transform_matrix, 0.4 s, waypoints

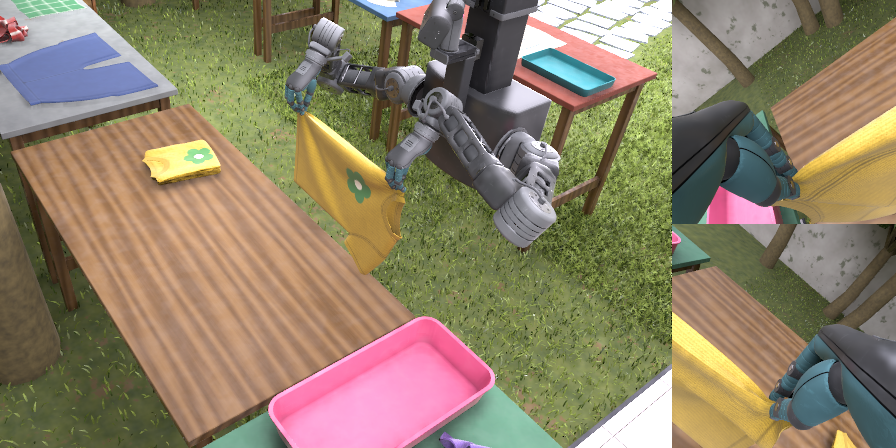R 346 -348 399, 0 0 -100, 99 14 0, 0, tips 16 39 125, 22 52 126, 3 50 125, -13 47 121. L 344 74 395, 0 1 -100, -100 0 0, 0, tips 16 -36 126, 21 -51 126, 8 -51 126, -12 -47 122. Base. Camera 1296 1011 1335, -49 -60 -63, -80 59 6
right matrix: -0.137 0.991 0.003 0.346 0.991 0.137 -0.002 -0.348 -0.003 0.003 -1.000 0.399; gripper: 0.000; thumb: 0.016 0.039 0.125; index: 0.022 0.052 0.126; middle: 0.003 0.050 0.125; ring: -0.013 0.047 0.121
left matrix: 0.003 -1.000 -0.003 0.344 -1.000 -0.003 0.008 0.074 -0.008 0.003 -1.000 0.395; gripper: 0.000; thumb: 0.016 -0.036 0.126; index: 0.021 -0.051 0.126; middle: 0.008 -0.051 0.126; ring: -0.012 -0.047 0.122
base: 0.000 0.000 0.000

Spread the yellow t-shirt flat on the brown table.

right matrix: -0.153 0.988 0.003 0.350 0.988 0.153 -0.002 -0.348 -0.002 0.003 -1.000 0.385; thumb: 0.022 0.083 0.099; index: 0.018 0.024 0.111; middle: 0.005 0.037 0.118; ring: -0.012 0.048 0.122
left matrix: -0.005 -1.000 -0.003 0.352 -1.000 0.005 0.009 0.074 -0.009 0.003 -1.000 0.382; thumb: 0.021 -0.083 0.099; index: 0.018 -0.024 0.112; middle: 0.005 -0.038 0.117; ring: -0.012 -0.048 0.122
